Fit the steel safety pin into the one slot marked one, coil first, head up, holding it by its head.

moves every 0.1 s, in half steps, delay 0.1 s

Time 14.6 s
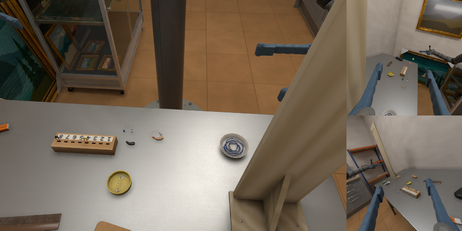C552 R373596399571508430430514430124e362600520 L550587349401507487487493599124e626585440

hold
L492502506494500496500
L477506516485500487500
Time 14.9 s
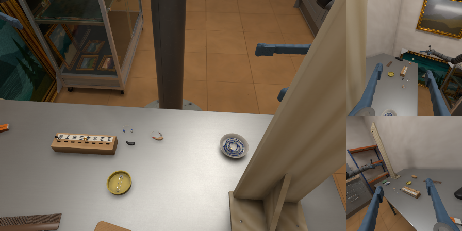C552 R373596399571508430430513430124e362600520 L550587349401507487487493599124e626585440

L458512527476498478500
L440518536468498471500
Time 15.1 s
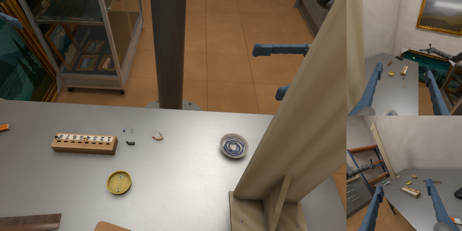C552 R373596399571508430430513430124e362600520 L548587350401510487487498599124e627585441

L428524540464500467500
L422526536461502466500
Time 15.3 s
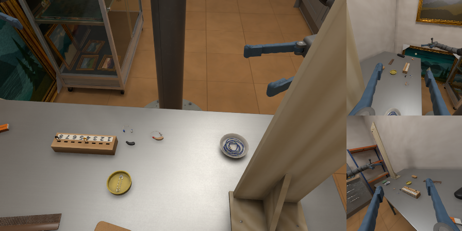C552 R373596399571508430430513430124e362600520 L543589353403517485486507599124e628584443

L417530532460504464500
L418532527460506464500
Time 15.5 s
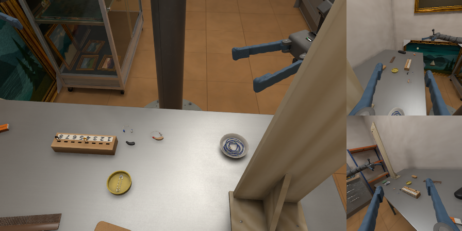C552 R373596399571508430430513430124e362600519 L537591356405525483488519597124e629582444

L417534521462508463500
L416538515462510463500
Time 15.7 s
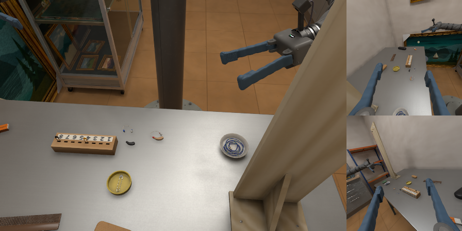C552 R373596399571508430430513430124e362600519 L530594358407533482492531595124e630581443

L416540506464510462500
L417542498464512462500
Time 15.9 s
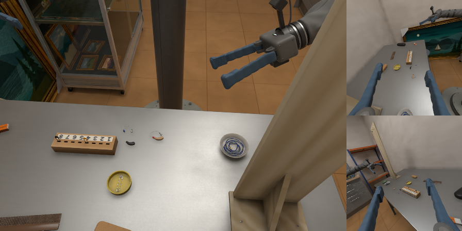C552 R373596399571508430430514430124e362600519 L523597359410540481499541591124e629580441

L419544493464512464500
L420546486466514463500
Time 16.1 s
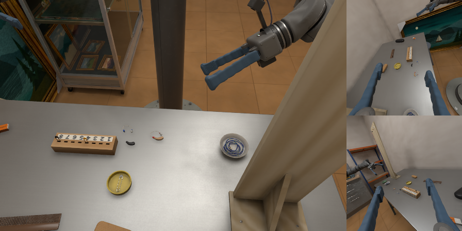C552 R373596399571508430430513430124e362600519 L516600359414548479506549587124e627580436

L421548481467516460500
L423548475467518460500
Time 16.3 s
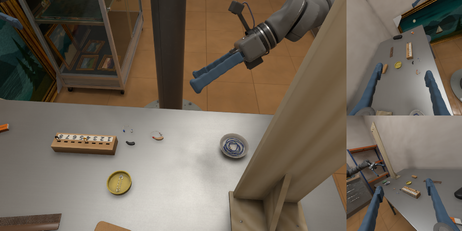C552 R373596399571508430430513430124e362600519 L510604358419554478515556582124e623582431

L426548472469518460500
L429550468470520461500
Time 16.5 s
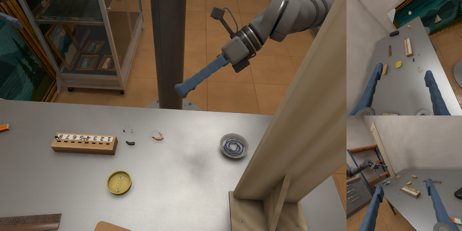C552 R373596399571508430430514430124e362600519 L504608356424561477525560576124e618583424

L429550464472522460500
L432552462473524460460
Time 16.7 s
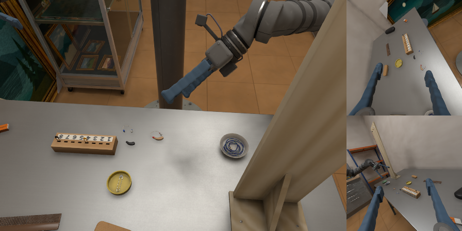C552 R373596399571508430430513430124e362600519 L498612353429567476536563569124e612585418

L433552459473524460460
L436552456475524459460
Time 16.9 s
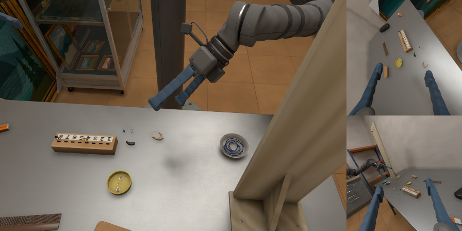C552 R373596399571508430430514430124e362600519 L493616350435572476547563562124e606585412

L438554455475526459500
L440554451477526458460
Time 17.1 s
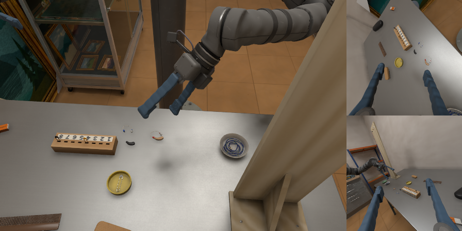C552 R373596399571508430430513430124e362600519 L488621346442578475558561554103e598584405

L442554450480528459460
L444554449482530460460
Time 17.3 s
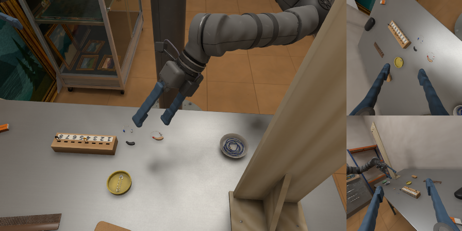C552 R373596399571508430430513430124e362600519 L483625342449582475569556545084e591583400

L446554449482530460460
L448556448484532459460
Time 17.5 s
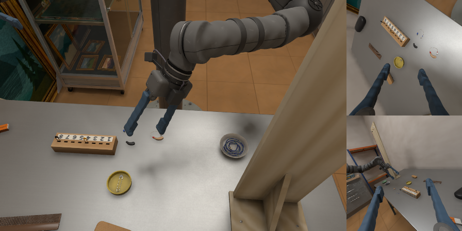C552 R373596399571508430430514430124e362600519 L478629338456586475578550537080e582581395

L449556447484532459460
L449558447487532460466e372476471
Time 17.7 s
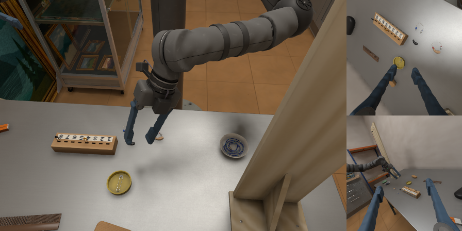C552 R373596399571508430430513430124e362600519 L474634334464590475586542528034e574579391

L452558448489532459500e365480479
L452560448491532460500
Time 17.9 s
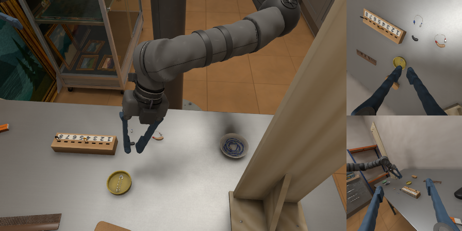C552 R373596399571508430430513430124e362600519 L470639330472593475593533518011e564576388

L456562450493534459500
L458564456496534460500
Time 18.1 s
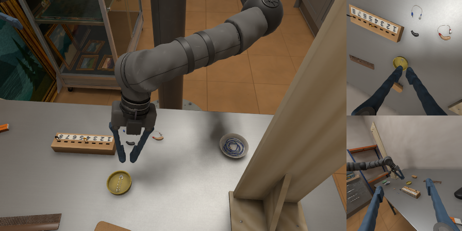C552 R373596399571508430430513430124e362600519 L467644325480595475597522509011e553575386

L464558462496532464500e345478520
L471550472497526470500e360484528
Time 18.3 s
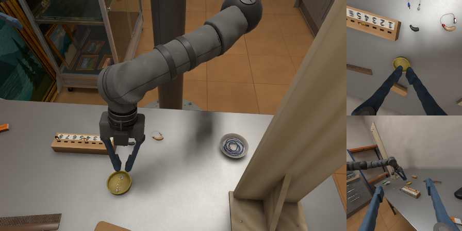C552 R373596399571508430430514430124e362600519 L463649322489597476599511499011e540573387

L480536481497518479500
L486526489
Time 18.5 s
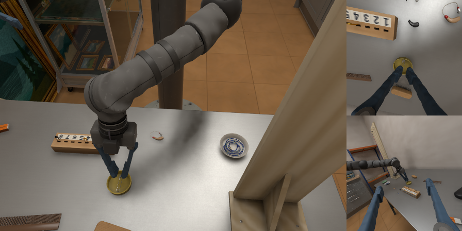C552 R373596399571508430430514430124e362600519 L461653320495597477600503492011e528572388

hold
hold
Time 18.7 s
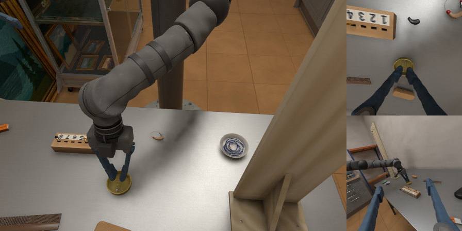C552 R373596399571508430430513430124e362600519 L460655319497597476599500490011e521571391

L497504499
hold
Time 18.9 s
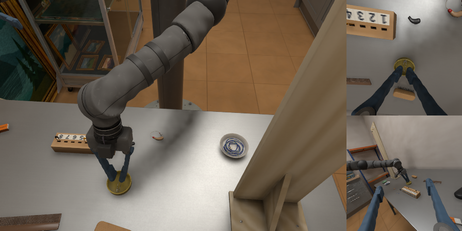C552 R373596399571508430430513430124e362600519 L460655319497597476599500489011e519572391

hold
hold
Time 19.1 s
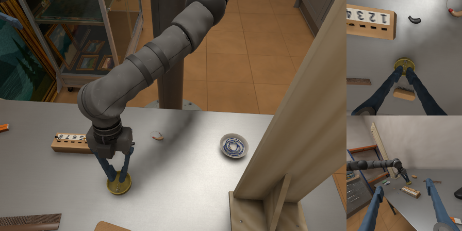C552 R373596399571508430430513430124e362600520 L460655318497597476599500489011e519572391

L501508502500498500500
L502516504502496499500
L503524505
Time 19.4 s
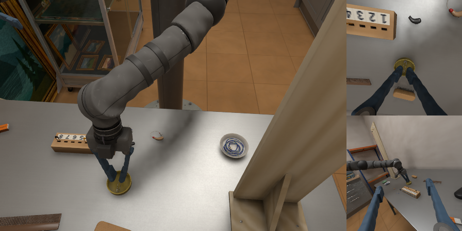C552 R373596399571508430430513430124e362600520 L460656319497597476599500490011e519572391

L500526504
L501524502
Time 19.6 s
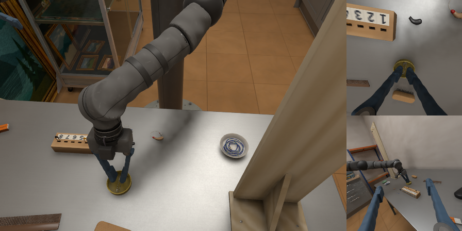C552 R373596399571508430430514430124e362600520 L460658319498597477600500491011e517573392

L498522501
L499520498
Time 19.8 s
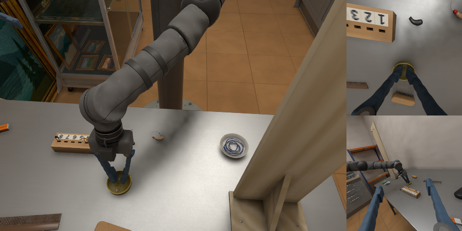C552 R373596399571508430430514430124e362600520 L460660319498597477600500491011e516573393

L500518500
L500520500
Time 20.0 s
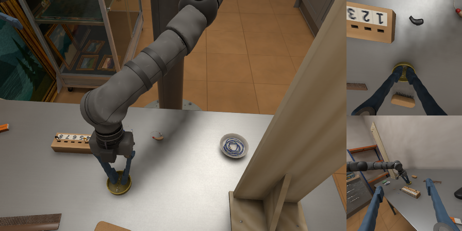C552 R373596399571508430430513430124e362600520 L460661319498597477600500491011e515574394

L500520500
hold
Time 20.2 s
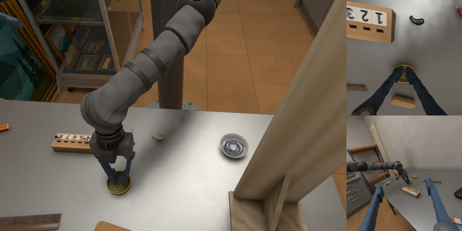C552 R373596399571508430430513430124e362600519 L460662319498597477600500491011e514575395

L501520502
hold
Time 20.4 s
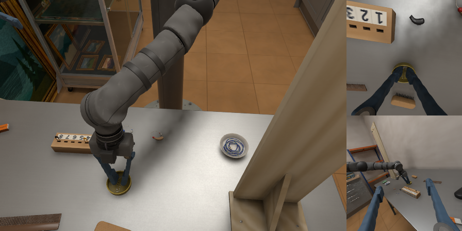C552 R373596399571508430430513430124e362600519 L460662319498597477600500491011e512574395

hold
L501520502500500500495
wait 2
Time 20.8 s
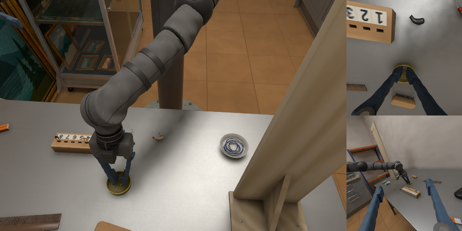C552 R373596399571508430430513430124e362600520 L460662319498597477600500491011e512574395

hold
hold
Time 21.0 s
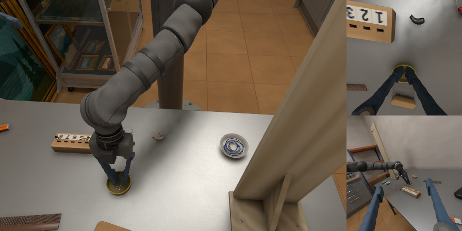C552 R373596399571508430430513430124e362600520 L460662319498597477600500491005e511574396

hold
hold
hold
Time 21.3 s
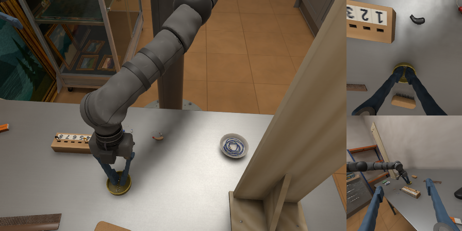C552 R373596399571508430430513430124e362600520 L460662319498597477600500491006e511574396

L504514503
L504508503
L504496503
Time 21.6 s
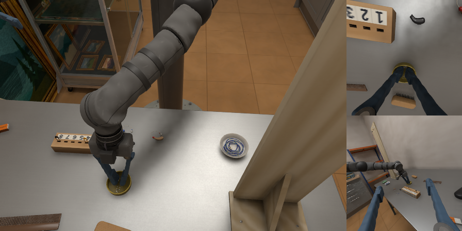C552 R373596399571508430430513430124e362600520 L460662319498597477600500491006e512574396

L504482503
L501470502
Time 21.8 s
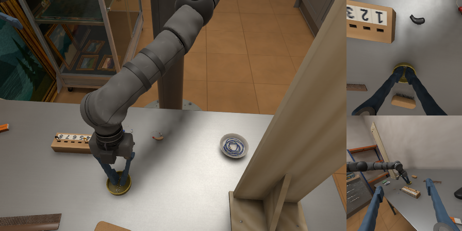C552 R373596399571508430430513430124e362600520 L460662319498597477600500491006e513574395

L500460500
L500470500
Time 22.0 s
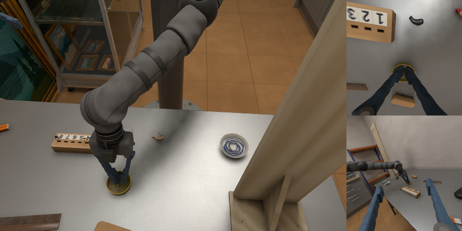C552 R373596399571508430430513430124e362600519 L460660319498597477600500491006e516574394

hold
hold
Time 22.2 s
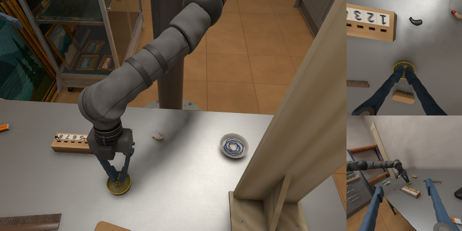C552 R373596399571508430430513430124e362600519 L460657319498597476600500491006e518572392

hold
hold
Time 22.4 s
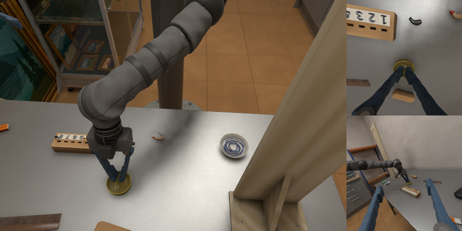C552 R373596399571508430430513430124e362600519 L460657319498597477600500491006e518572392

hold
Le498490496
hold
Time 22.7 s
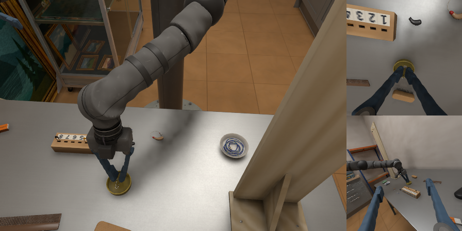C552 R373596399571508430430513430124e362600520 L460657319498597477600500491006e518572392

Le497476495
Le495474494
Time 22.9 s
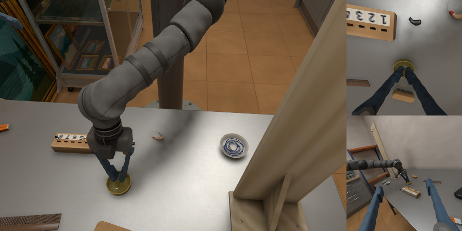C552 R373596399571508430430513430124e362600520 L460657319498597477600500491006e518571392

Le495470494
L500496500504496507500
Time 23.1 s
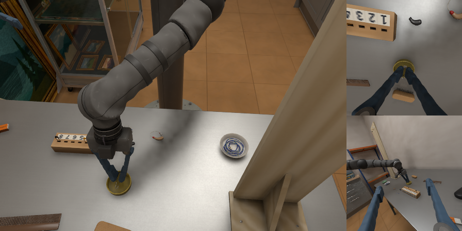C552 R373596399571508430430513430124e362600520 L460657319498597477600500491006e518569391

L498492501505492515500
L497486504509488527500
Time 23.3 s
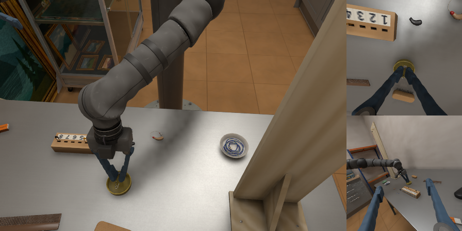C552 R373596399571508430430514430124e362600520 L460656319497597477600501492006e517567391

L495482507510486535500
L493478508514482542500
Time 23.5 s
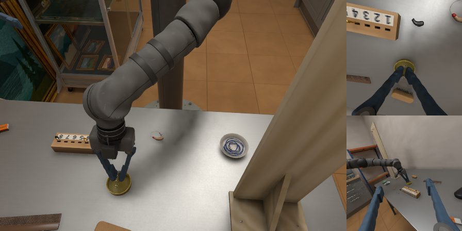C552 R373596399571508430430514430124e362600520 L460655319491597479600508495006e521566389

L491476509513482545500
L491476509514480547500
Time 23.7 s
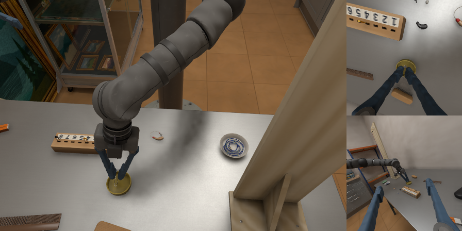C552 R373596399571508430430513430124e362600520 L459654320481596481598520501006e528566387

L492476511514480547500
L492474511512480547500
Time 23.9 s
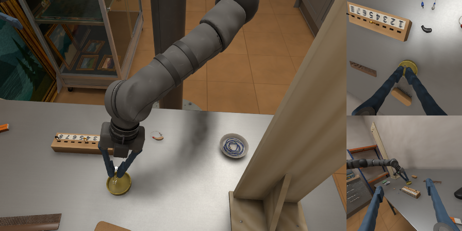C552 R373596399571508430430513430124e362600520 L458652321470594483595532507006e536567385

L492476511512480547500
L492474511511480546500
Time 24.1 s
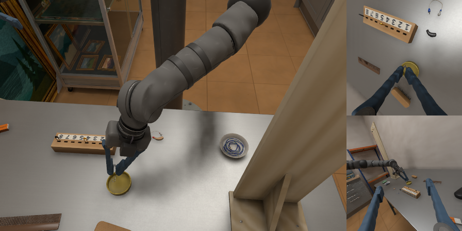C552 R373596399571508430430513430124e362600520 L457650322459590484589543513006e543569385

L490476512511478546500
L490476512509478547500
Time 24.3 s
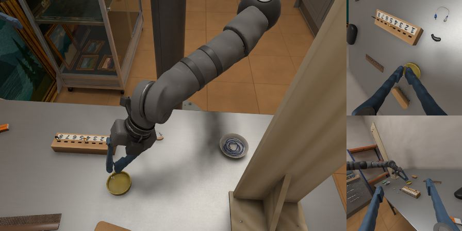C552 R373596399571508430430513430124e362600520 L457648323449585484582553519006e550572386

L491476513509478547500
L491476513509478547500
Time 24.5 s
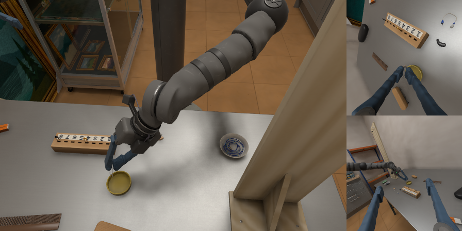C552 R373596399571508430430513430124e362600520 L456646324440578483574562526006e556575387

L491476513509478547500
L492478515509476547500
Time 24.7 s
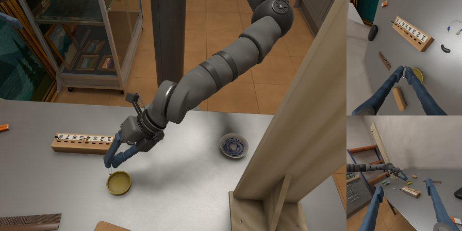C552 R373596399571508430430513430124e362600520 L455644325432571481564570532006e561579389

L492480515509476547500
L492480515509476547500
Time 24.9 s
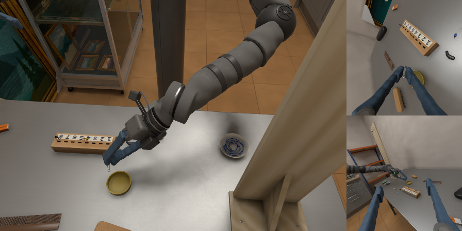C552 R373596399571508430430513430124e362600520 L454642326425562478552576537006e566584391

L492480515509476545500
L493482517509474545500
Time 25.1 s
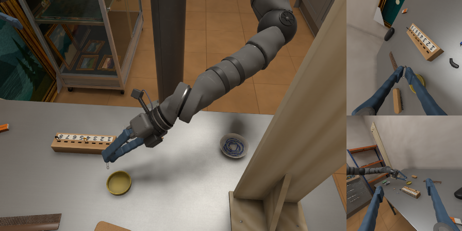C552 R373596399571508430430513430124e362600520 L454641327419553474540581543006e569589395

L493482517509474545500
L492484520509474545500
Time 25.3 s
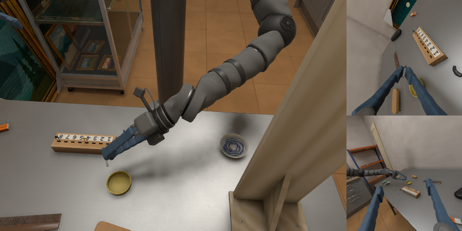C552 R373596399571508430430513430124e362600520 L453639328416544469527584547006e572594398

L491484518510472544500
L492486520510472542500
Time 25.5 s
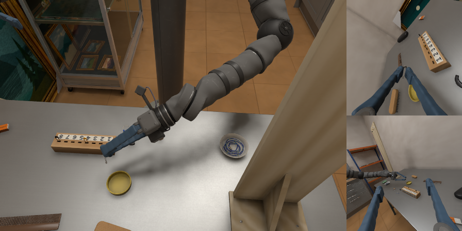C552 R373596399571508430430514430124e362600520 L452638330413535464513585550006e573599402

L492486520510470542500e501556553
L492488520510470542500e504534531
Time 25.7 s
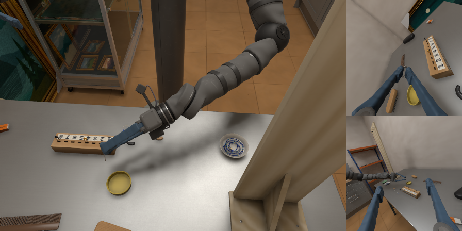C552 R373596399571508430430514430124e362600520 L452637331413526458500585553006e574604407

L492488520511470541500e501526524
L493490521511468541500e493532530
